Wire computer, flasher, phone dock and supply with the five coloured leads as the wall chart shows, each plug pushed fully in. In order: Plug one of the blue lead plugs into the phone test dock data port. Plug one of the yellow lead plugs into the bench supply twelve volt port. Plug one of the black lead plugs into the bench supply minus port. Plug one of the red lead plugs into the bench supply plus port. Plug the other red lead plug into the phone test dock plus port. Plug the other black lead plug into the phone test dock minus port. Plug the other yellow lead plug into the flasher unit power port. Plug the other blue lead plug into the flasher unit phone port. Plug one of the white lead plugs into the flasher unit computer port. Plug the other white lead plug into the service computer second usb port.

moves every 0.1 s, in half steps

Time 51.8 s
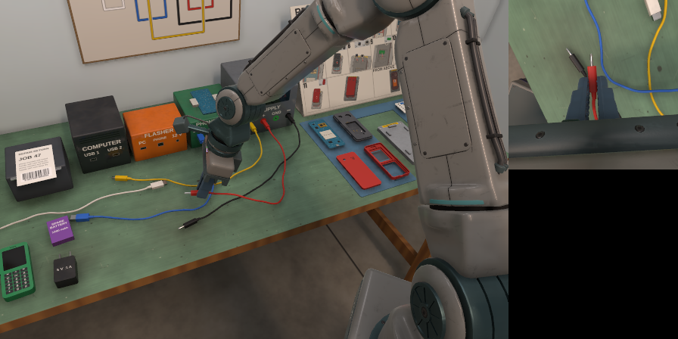C543 R482661405467594497491500600009e553541379

R528500557500538500500
R528500556500538500500
R528502556500538500500
R525502555501536497500
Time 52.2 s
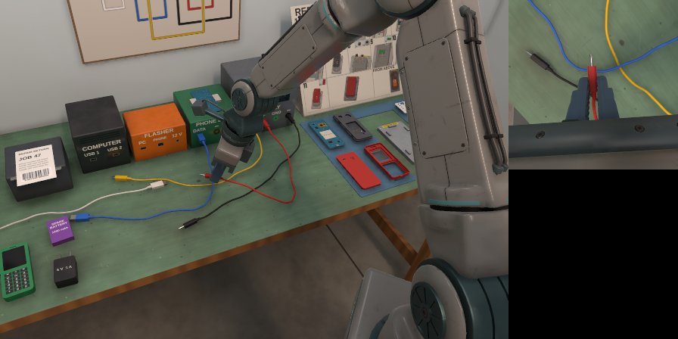C543 R488661417468594506521500598009e553540379

R525500555501536497500
R525500555500536500500
R524500557500538500500
R524502557502538499500
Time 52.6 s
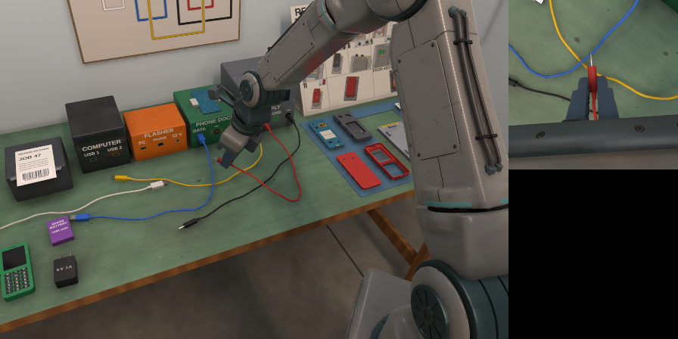C543 R493661430471595515547500588009e551540378

R521502556502536499500
R521502556500536500500
R522502558500538500500
R520500559502538499500
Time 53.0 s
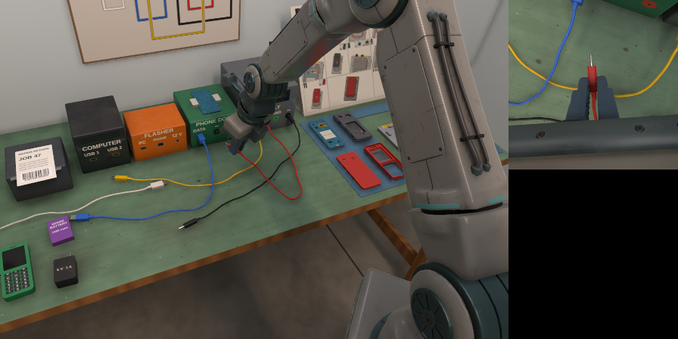C543 R498661442477595522570500571009e547542379

R518502558502536499500
R515506557500536500500
R506514552500534500500
R495524546502528499500
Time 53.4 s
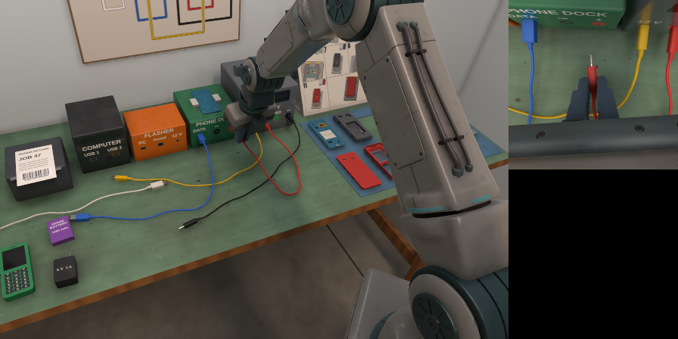C543 R500664454483595528586501551009e540547381

R488530536501522497500
R487526526502516499500
R491516515500510500500
R496506506500504500500
